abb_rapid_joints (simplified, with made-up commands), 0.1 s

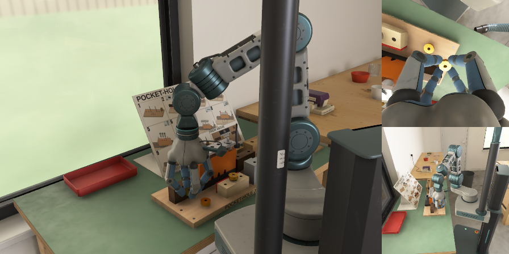R joints 21 -95 -1 130 0 50 -14, 287 209 74, 0 1 -100, 1 100 1, 25, tips 0 -22 156, 22 0 157, 0 21 157, -22 0 157. Torso joints 583. Base. Camera -545 454 609, 89 -27 -37, -31 -95 -4
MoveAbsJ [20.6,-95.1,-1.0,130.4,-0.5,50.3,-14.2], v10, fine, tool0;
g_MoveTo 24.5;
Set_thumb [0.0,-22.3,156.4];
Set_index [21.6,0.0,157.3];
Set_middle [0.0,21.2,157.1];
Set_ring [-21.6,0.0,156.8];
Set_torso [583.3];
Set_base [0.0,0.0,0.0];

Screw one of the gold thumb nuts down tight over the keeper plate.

MoveAbsJ [20.5,-92.4,-6.6,126.1,-0.8,60.4,-42.5], v300, fine, tool0;
g_MoveTo 9.7;
Set_thumb [0.0,-14.1,152.9];
Set_index [7.2,0.0,151.0];
Set_middle [0.0,8.0,151.1];
Set_ring [-7.7,0.0,150.6];
